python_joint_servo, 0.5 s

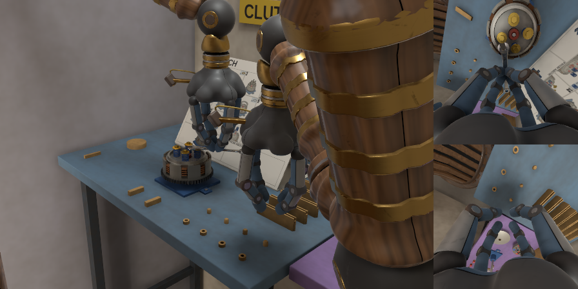R joints 26 20 -77 112 21 -115 69, 459 50 933, 0 -1 -100, 98 -18 0, 29, tips 0 -25 179, 25 0 179, 0 24 178, -25 0 179. L joints 61 82 -121 114 68 -65 -41, 550 309 944, 1 -1 -100, 18 98 -1, 1, tips 0 9 181, 11 -2 181, 0 -12 181, -12 1 181. Torso joints 516. Base. Camera -71 -396 1307, 62 70 -36, 75 -66 1
right.servo_j([0.462, 0.348, -1.342, 1.957, 0.371, -2.014, 1.207])
right.gripper.move(0.029)
right.move_thumb(0.000, -0.025, 0.179)
right.move_index(0.025, 0.000, 0.179)
right.move_middle(0.000, 0.024, 0.178)
right.move_ring(-0.025, 0.000, 0.179)
left.servo_j([1.070, 1.435, -2.112, 1.992, 1.191, -1.134, -0.708])
left.gripper.move(0.001)
left.move_thumb(0.000, 0.009, 0.181)
left.move_index(0.011, -0.002, 0.181)
left.move_middle(0.000, -0.012, 0.181)
left.move_ring(-0.012, 0.001, 0.181)
torso.move(0.516)
base.move(0.000, 0.000, 0.000)

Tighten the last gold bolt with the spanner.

right.move_thumb(0.000, -0.024, 0.178)
right.move_index(0.024, 0.000, 0.179)
right.move_ring(-0.024, 0.000, 0.179)
left.servo_j([1.063, 1.426, -2.129, 1.980, 1.175, -1.130, -0.727])
left.gripper.move(0.000)
left.move_thumb(0.000, -0.007, 0.171)
left.move_index(-0.010, 0.000, 0.167)
left.move_middle(0.000, 0.010, 0.167)
left.move_ring(0.009, 0.000, 0.167)
